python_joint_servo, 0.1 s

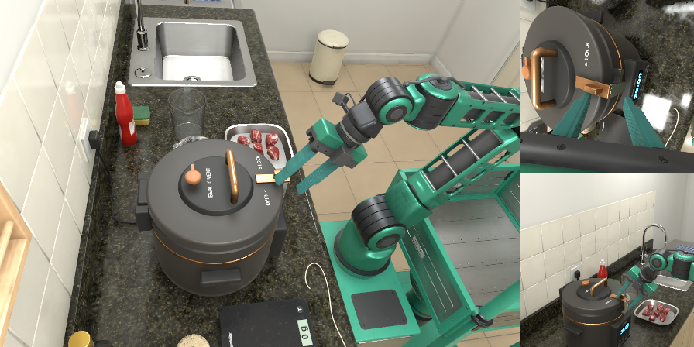R joints -5 -38 2 124 5 60 92, 563 -41 279, 54 0 -84, -84 0 -54, 58. Camera 795 484 925, -19 -64 -74, -98 16 12
arm.servo_j([-0.088, -0.666, 0.031, 2.166, 0.086, 1.055, 1.601])
arm.gripper.move(0.058)

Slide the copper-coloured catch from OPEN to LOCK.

arm.servo_j([-0.076, -0.669, 0.000, 2.167, 0.083, 1.055, 1.564])
